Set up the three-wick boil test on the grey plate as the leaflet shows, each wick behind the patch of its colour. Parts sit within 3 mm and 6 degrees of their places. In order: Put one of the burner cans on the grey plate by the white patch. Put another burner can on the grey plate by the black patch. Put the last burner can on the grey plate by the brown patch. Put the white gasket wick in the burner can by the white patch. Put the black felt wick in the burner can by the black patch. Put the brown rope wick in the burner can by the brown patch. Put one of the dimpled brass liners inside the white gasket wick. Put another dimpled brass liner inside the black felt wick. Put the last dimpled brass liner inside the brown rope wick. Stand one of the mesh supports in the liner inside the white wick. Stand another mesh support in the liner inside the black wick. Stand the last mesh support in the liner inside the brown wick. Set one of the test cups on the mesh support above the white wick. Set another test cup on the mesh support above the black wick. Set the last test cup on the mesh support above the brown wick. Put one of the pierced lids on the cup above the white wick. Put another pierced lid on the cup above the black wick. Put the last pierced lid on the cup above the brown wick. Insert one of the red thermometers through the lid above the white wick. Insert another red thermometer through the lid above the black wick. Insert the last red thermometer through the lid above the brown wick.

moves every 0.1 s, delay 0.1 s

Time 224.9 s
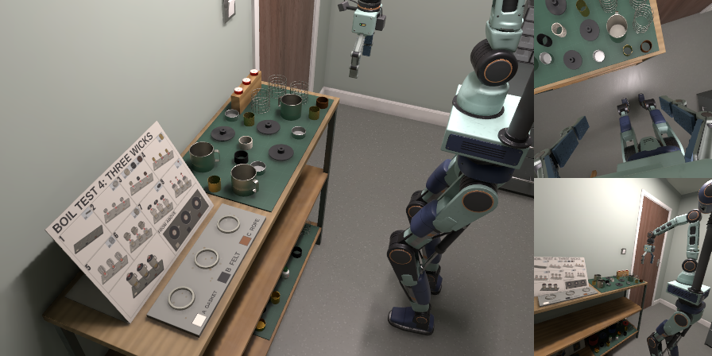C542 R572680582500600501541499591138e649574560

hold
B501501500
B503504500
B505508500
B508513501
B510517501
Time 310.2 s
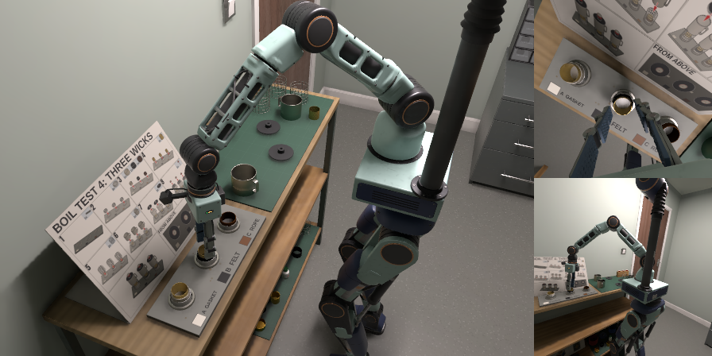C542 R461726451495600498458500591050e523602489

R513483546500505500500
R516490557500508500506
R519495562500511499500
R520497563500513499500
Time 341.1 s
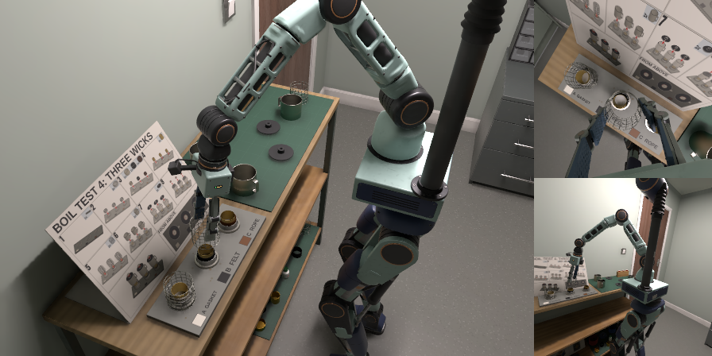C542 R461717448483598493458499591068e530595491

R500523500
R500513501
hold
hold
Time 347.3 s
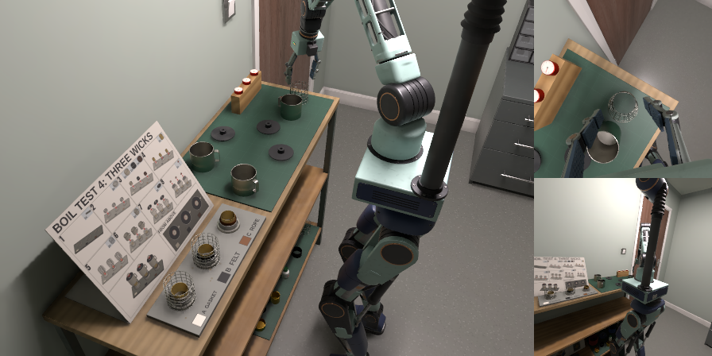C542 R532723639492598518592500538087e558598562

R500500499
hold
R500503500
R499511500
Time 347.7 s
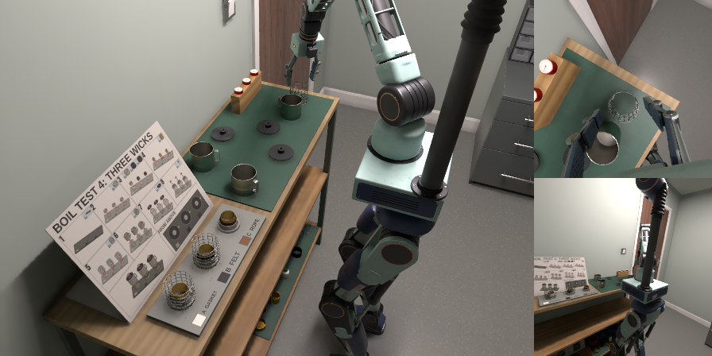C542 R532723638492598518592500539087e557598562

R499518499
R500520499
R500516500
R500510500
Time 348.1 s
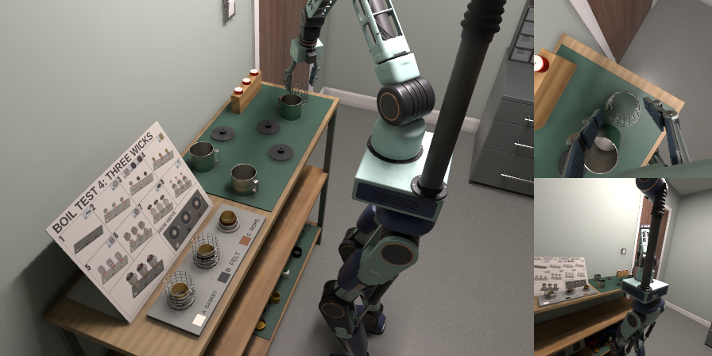C542 R532731638492598518592500539087e556602565

R500503500501500500476
R500500500
hold
hold
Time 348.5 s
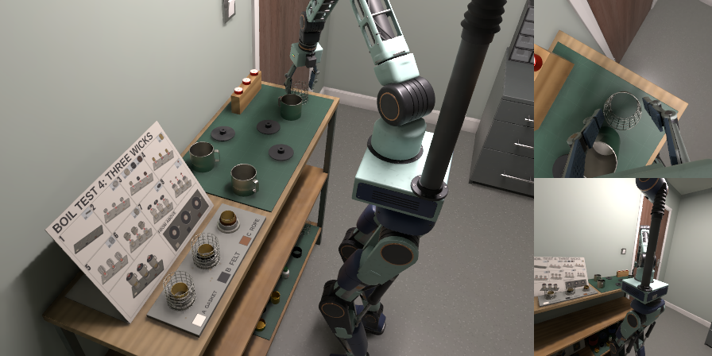C542 R532732638492598519592500539074e556602565

hold
hold
R500498500499500500493
R500490500
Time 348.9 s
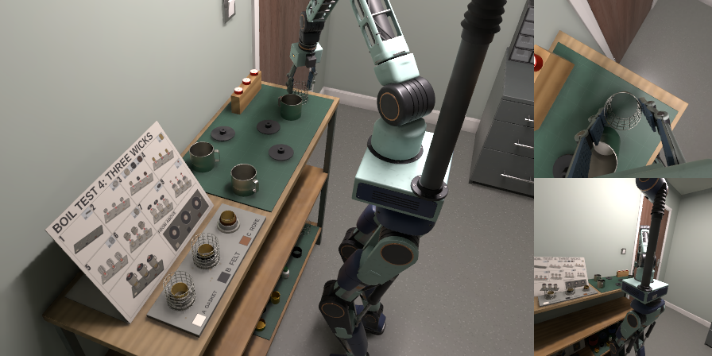C542 R532732638492598519592500539069e556602565

R500478500
R500464500
R497458496500499500500
R490463484
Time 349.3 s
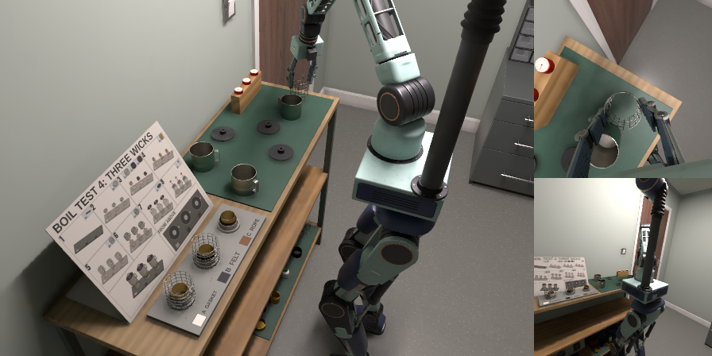C542 R531720638492598518592500539068e558596559

R482473470500497499500
R473485455500493499500
R466493445500490500500
R465498440500486500500
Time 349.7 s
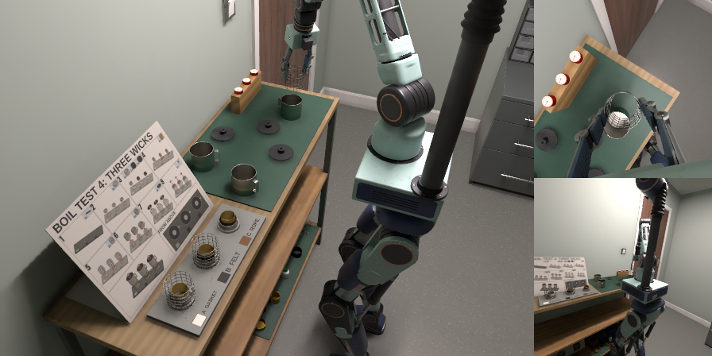C542 R522710623491598518589500545068e558587546

R466500438499483500500
R469500439499481500500
R470500439499480500500
R471500438499480500500
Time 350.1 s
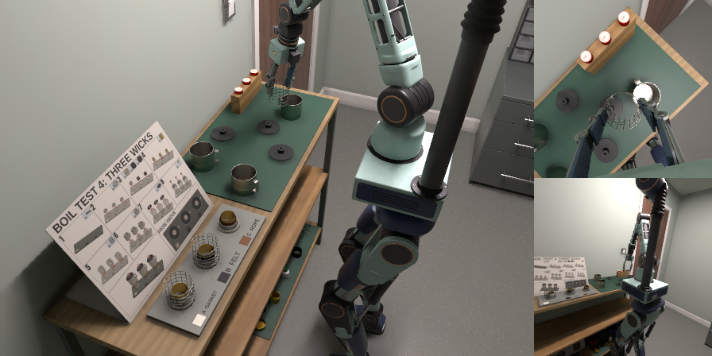C542 R506710593486598515572500570068e558582534

R472500437499481500500
R473500436499481500500
R475500435499480500500
R476501434499479500500
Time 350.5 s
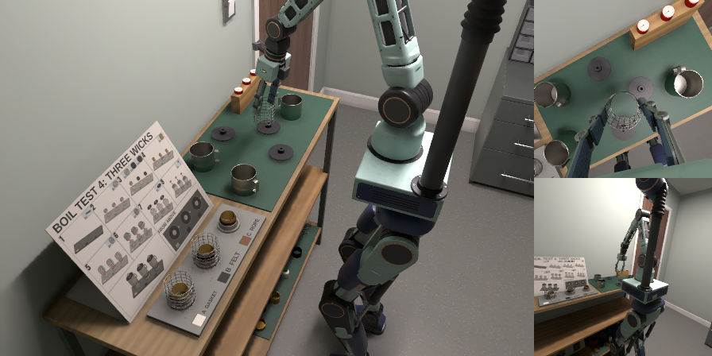C542 R494710565483598510548499588068e559580525

R477500435499480500500
R479500435499481500500
R480500433499480500500
R481500433499480500500
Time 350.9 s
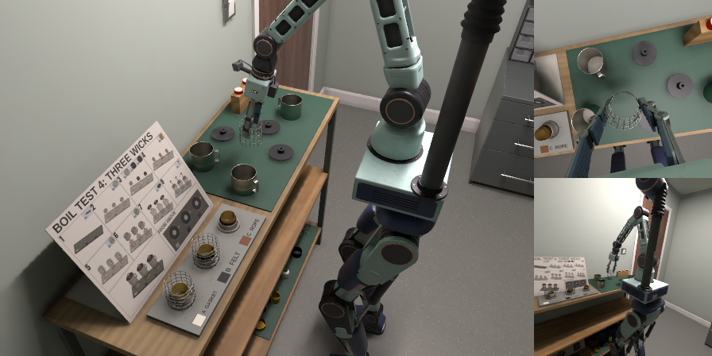C542 R485710536481598504520499598068e558579518

R483500434499480500500
R485501433499480500500
R486501433499481500500
R487501431500484501500
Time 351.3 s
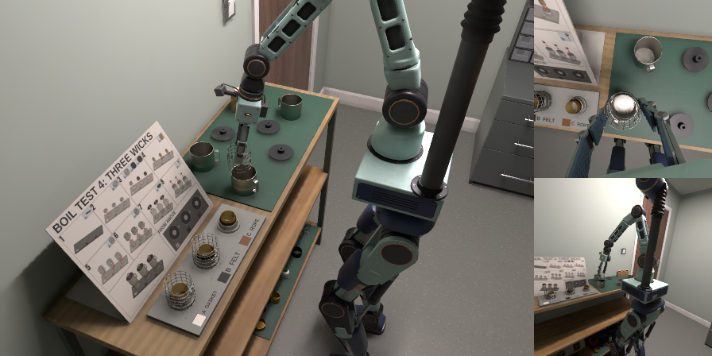C542 R478711507481598499490500600068e553580512

R489503434499487501500
R491508441499491500500
R493516452499495500500
R495526469
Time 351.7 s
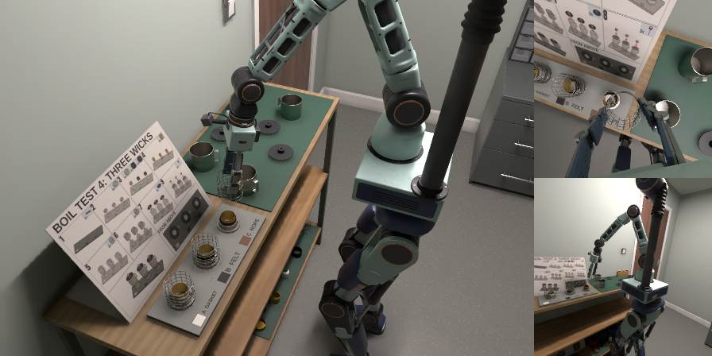C542 R474713484481598496477500597068e545583505

R498530486499499501500
R499525497
R500517501500500500500
R500508501
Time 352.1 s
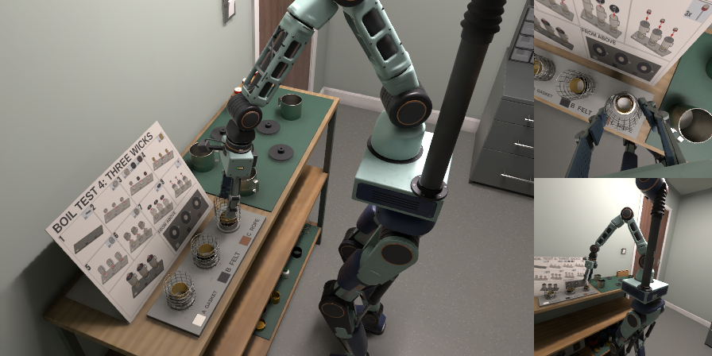C542 R473725478481598495475500597068e538588502

hold
hold
hold
R500502500
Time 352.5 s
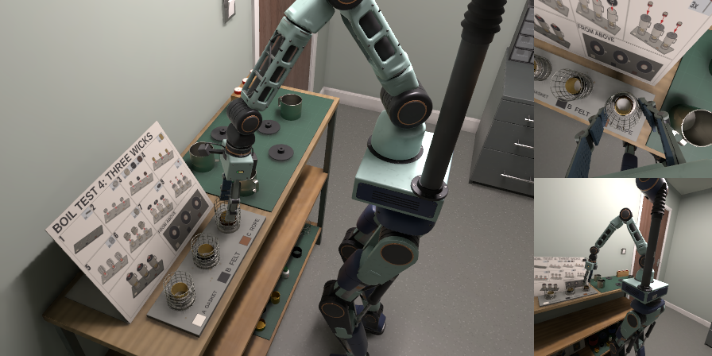C542 R473725478481598495475500597068e537588501

R501504500
R501506500
R500506500
R500505500
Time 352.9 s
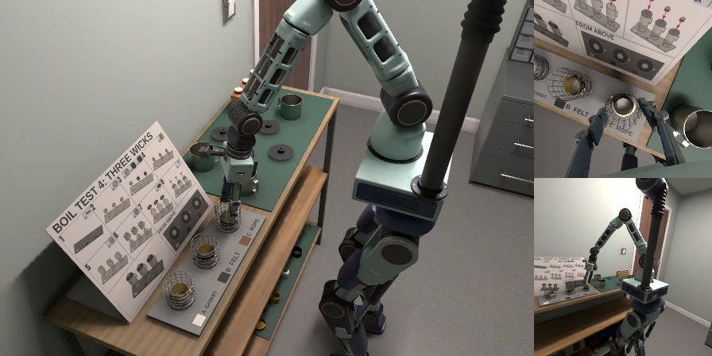C542 R474728478481598495475500597068e536589501

R500505500
R500506501
R500506501
R500504500
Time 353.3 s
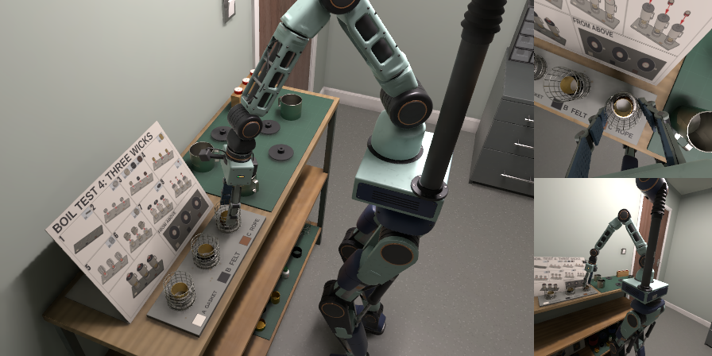C542 R473730478481598495475500597069e534590500

R500500500
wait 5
R500500500500500500512
hold
hold
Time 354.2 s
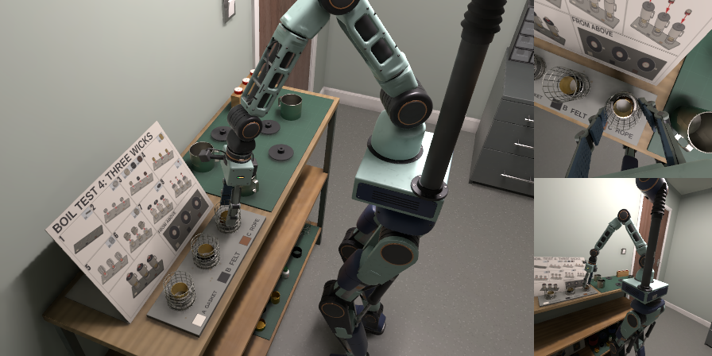C542 R473730478481598495475500597071e534590500

hold
hold
R500494500
R501486500
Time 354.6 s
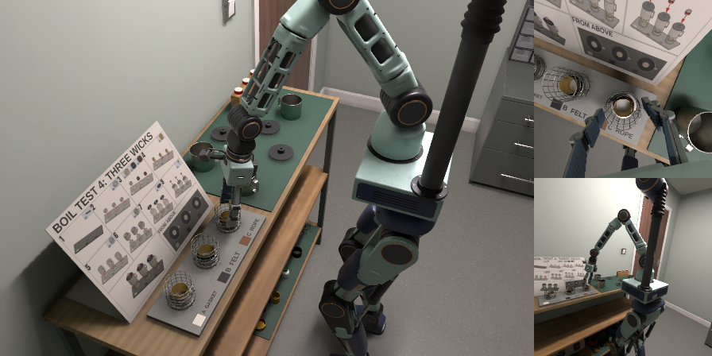C542 R473730478481598495475500597081e535590500

R502475503500502500500
R502468508500506500500
R504472516500515501500
R506482524500525501504
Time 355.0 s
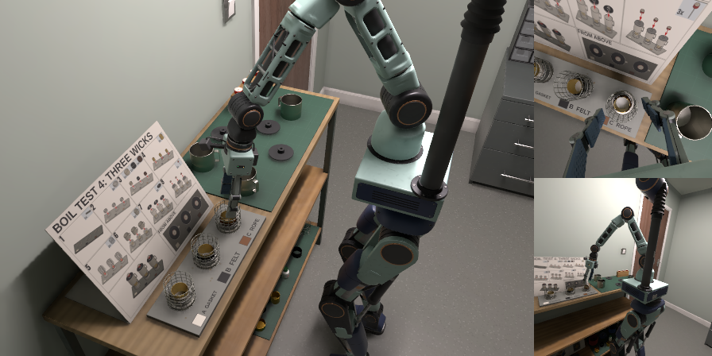C542 R474718480480598496482500598081e544584502

R508490528500531500500
R507494529501532500505
R508497528501532501500
R508497528501532501503
